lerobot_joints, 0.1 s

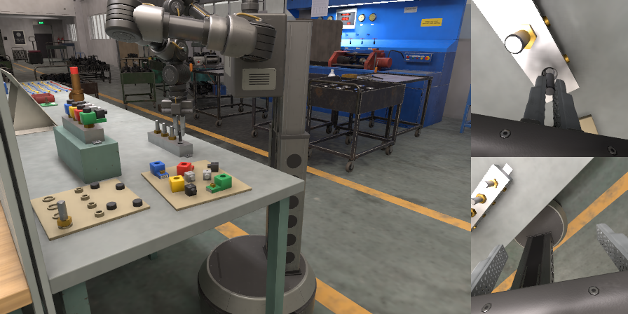R joints 127 34 -85 142 -79 38 -156, 334 -194 1163, 0 0 -100, 0 -100 0, 110. L joints 100 8 -112 139 -69 -8 116, 322 107 930, 0 0 -100, -98 19 0, 10. Torso joints 760. Base. Camera 269 1306 1253, -12 -94 -33, -99 13 0
{"right_j1.pos": 127.1, "right_j2.pos": 33.5, "right_j3.pos": -85.4, "right_j4.pos": 142.1, "right_j5.pos": -78.6, "right_j6.pos": 38.3, "right_j7.pos": -156.1, "right_grip.pos": 100, "left_j1.pos": 100.4, "left_j2.pos": 8.4, "left_j3.pos": -111.7, "left_j4.pos": 138.5, "left_j5.pos": -68.6, "left_j6.pos": -8.0, "left_j7.pos": 115.6, "left_grip.pos": 9, "t1.pos": 760.5, "forward.pos": 0.0, "left.pos": 0.0, "turn_left.pos": 0.0}

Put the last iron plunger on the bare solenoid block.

{"right_j1.pos": 127.1, "right_j2.pos": 33.5, "right_j3.pos": -85.4, "right_j4.pos": 142.2, "right_j5.pos": -78.5, "right_j6.pos": 38.3, "right_j7.pos": -156.0, "right_grip.pos": 100, "left_j1.pos": 98.6, "left_j2.pos": 8.0, "left_j3.pos": -112.8, "left_j4.pos": 137.7, "left_j5.pos": -68.8, "left_j6.pos": -10.0, "left_j7.pos": 115.0, "left_grip.pos": 0, "t1.pos": 760.5, "forward.pos": 0.0, "left.pos": 0.0, "turn_left.pos": 0.0}
